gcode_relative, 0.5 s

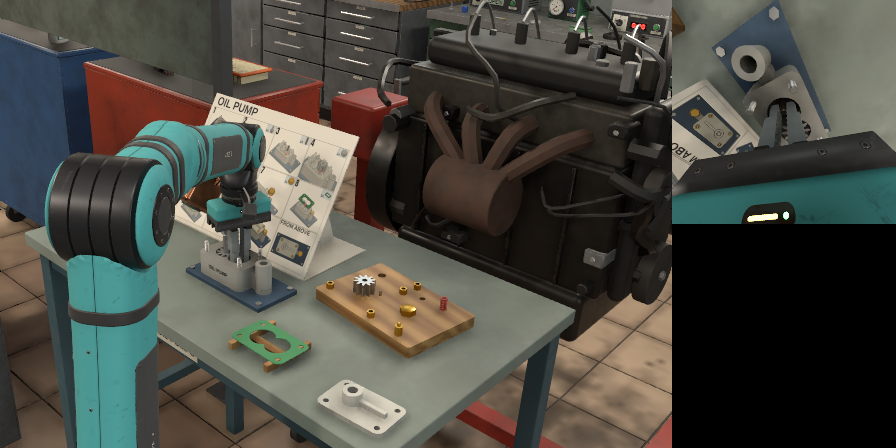R 543 374 898, 0 1 -100, -98 21 1, 10. Camera -257 -671 1583, 64 64 -42, 71 -70 4

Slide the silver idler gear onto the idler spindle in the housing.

G91 G1 X-0.8 Y-0.4 Z16.8 A0.0 B0.0 C0.0 S13.6
